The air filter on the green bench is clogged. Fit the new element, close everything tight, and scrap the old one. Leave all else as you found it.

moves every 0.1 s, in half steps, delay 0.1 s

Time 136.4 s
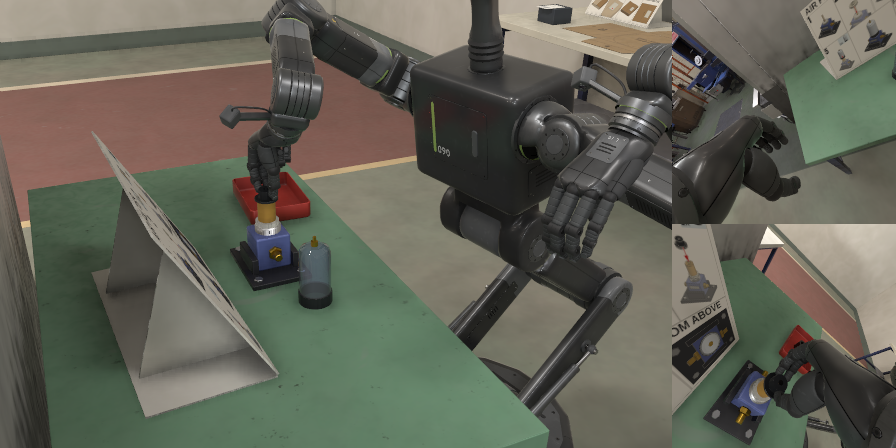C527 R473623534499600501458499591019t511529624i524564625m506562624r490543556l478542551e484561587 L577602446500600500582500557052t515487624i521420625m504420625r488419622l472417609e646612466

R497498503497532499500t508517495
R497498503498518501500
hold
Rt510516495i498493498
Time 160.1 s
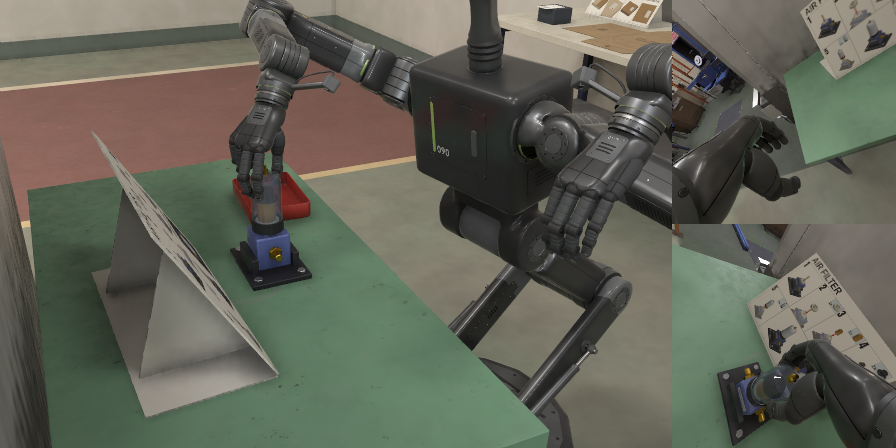C527 R472622533499600500459500409052t515513624i524580625m506580625r490540566l478539559e467569633 L577602446500600500582500557052t515487624i521420625m504420625r488419622l472417609e646613466

Rt500502500i500499500m500499500
Rt501514498i499493499m500494498r500500498l501500499
R501500504502516499500t502525495i499487498m500488497r500500497l501500497
R501500502502552499500t502526495i499486498m500487497
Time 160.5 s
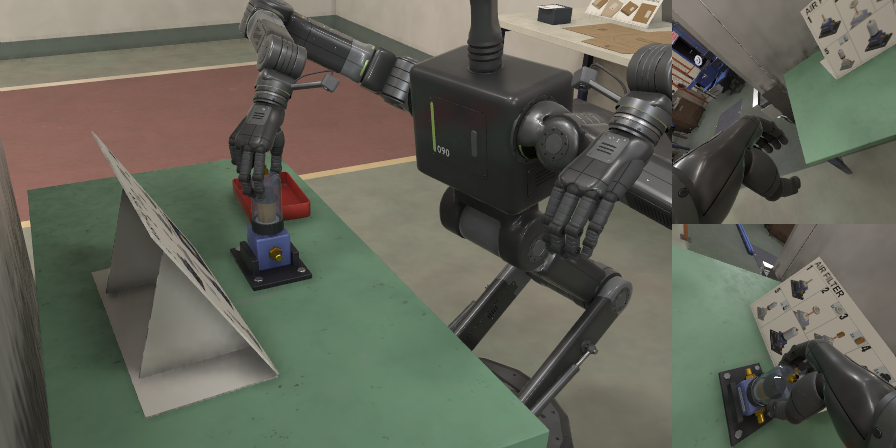C527 R472622533500600499460499409048t515515624i524579625m506578625r490540565l479539559e467570634 L577602446500600500582500557052t515487624i521420625m504420625r488419622l472417609e646613466

R501498502502588499500t502524495r500500497e526446443
R501498502500610500500t502520496i499488498m499488497r500500497l501501498
R501500502500622500500t502518497i499490499m500490498l501501498e544438400
R501500502500626500500t502515498i499491499m500491498r500500497l500501498
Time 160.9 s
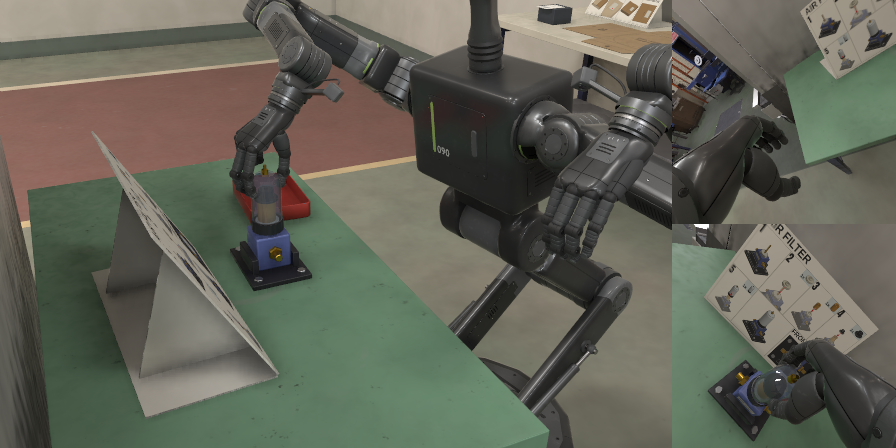C527 R472622533500600500417500445047t514516624i524578625m506578625r490540561l479539555e470562625 L577602446500600500582500557052t515487624i521420625m504420625r488419622l472417609e646613466

R499498503501628502500t503514498i499492499m500492498l500500498
R499498503503628501500t503513499i499493500m500493499r500501497l500500498
R501500502502626499500t503512499l500501498e544498394
R501500502500626500500m500494499r500501498
